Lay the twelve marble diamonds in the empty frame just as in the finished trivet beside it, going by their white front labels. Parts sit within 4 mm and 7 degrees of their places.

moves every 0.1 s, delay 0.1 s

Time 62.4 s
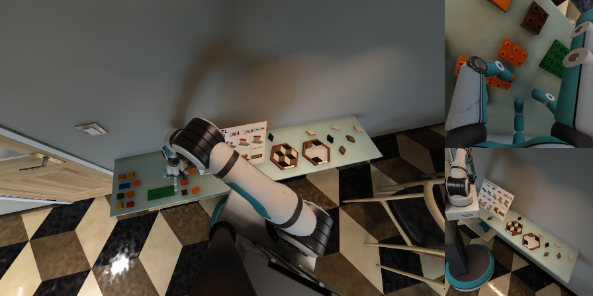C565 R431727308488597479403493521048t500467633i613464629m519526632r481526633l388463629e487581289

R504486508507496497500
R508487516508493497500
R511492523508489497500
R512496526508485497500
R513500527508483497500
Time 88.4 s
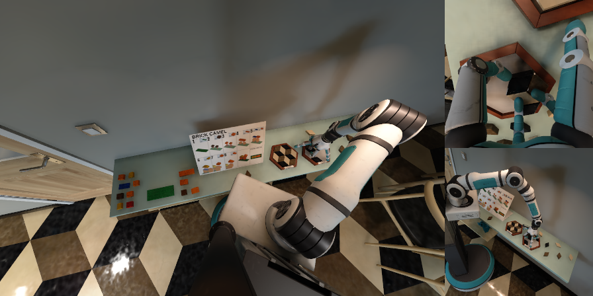C565 R650730352500600500545500589047t500467633i606465635m519526633r482525633l393465634e609585306

Ri504498496l496499496
hold
hold
R500493499i501500499l499500499
R498486499
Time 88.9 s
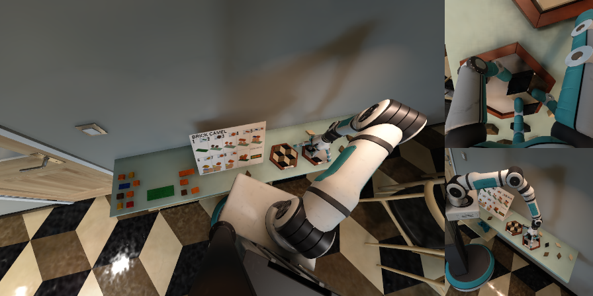C565 R650729352500600500545500589048t500468633i612463630m519526633r481526633l388464630e609585306

R492480499501494500500
R484478498500487500500
R474481499500479500500
R465487500500473500500
R457491500500471500500
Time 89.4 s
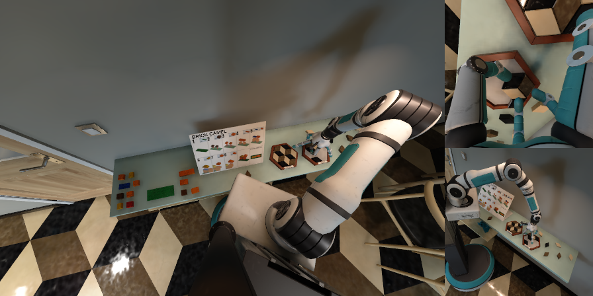C565 R643720352500600500529500596048t500468633i613463629m519526633r481526633l388464629e604576305

R453493500500471500500
R451496500500471500500
R451497499500470500500
R451497499500470500500
R453497499500471500500
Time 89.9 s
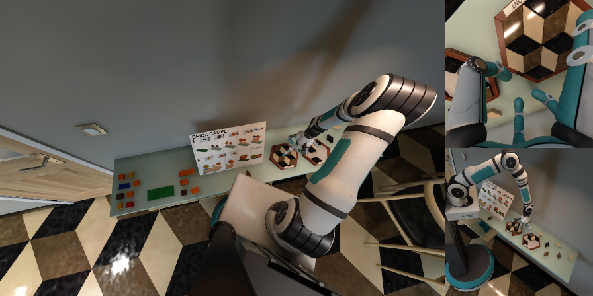C565 R616717352501600500469500595048t500468633i613463629m519526633r481526633l388464629e592567307

R458498499500471501500
R464499500500472501500
R471499499500478500500
R479499499500485500500
R489499499500493501500
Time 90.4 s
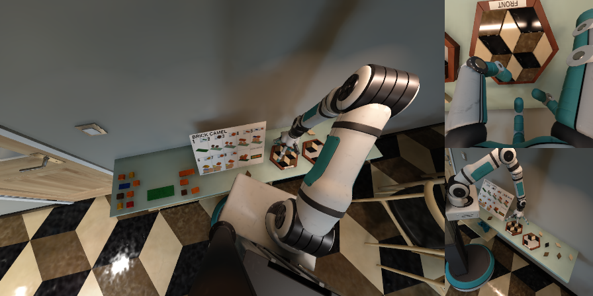C565 R597717352501600500429500570048t500468633i613463629m519526633r481526633l388464629e580563310

R497499499
hold
hold
B501498500
B503493500
